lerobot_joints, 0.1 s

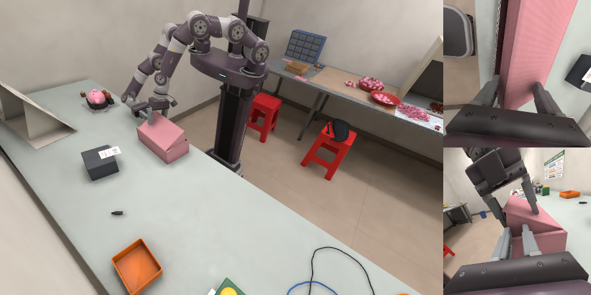R joints 20 95 36 15 -107 -96 -146, 484 -117 95, 4 100 -8, 100 -4 -1, 24. L joints -33 58 16 78 -24 17 -37, 495 -61 112, 24 -1 -97, 97 -4 24, 70. Torso joints 833. Base. Camera 1021 692 739, -64 -41 -66, -62 78 12
{"right_j1.pos": 19.9, "right_j2.pos": 94.7, "right_j3.pos": 35.5, "right_j4.pos": 14.6, "right_j5.pos": -106.8, "right_j6.pos": -96.3, "right_j7.pos": -146.1, "right_grip.pos": 26, "left_j1.pos": -32.9, "left_j2.pos": 57.9, "left_j3.pos": 16.1, "left_j4.pos": 78.0, "left_j5.pos": -24.1, "left_j6.pos": 17.3, "left_j7.pos": -37.3, "left_grip.pos": 75, "t1.pos": 833.0, "forward.pos": 0.0, "left.pos": 0.0, "turn_left.pos": 0.0}

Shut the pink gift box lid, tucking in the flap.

{"right_j1.pos": 19.9, "right_j2.pos": 94.8, "right_j3.pos": 35.5, "right_j4.pos": 14.7, "right_j5.pos": -107.3, "right_j6.pos": -95.6, "right_j7.pos": -145.7, "right_grip.pos": 26, "left_j1.pos": -33.0, "left_j2.pos": 58.7, "left_j3.pos": 16.0, "left_j4.pos": 77.6, "left_j5.pos": -23.8, "left_j6.pos": 17.1, "left_j7.pos": -37.4, "left_grip.pos": 74, "t1.pos": 832.2, "forward.pos": 0.0, "left.pos": -0.2, "turn_left.pos": 0.0}
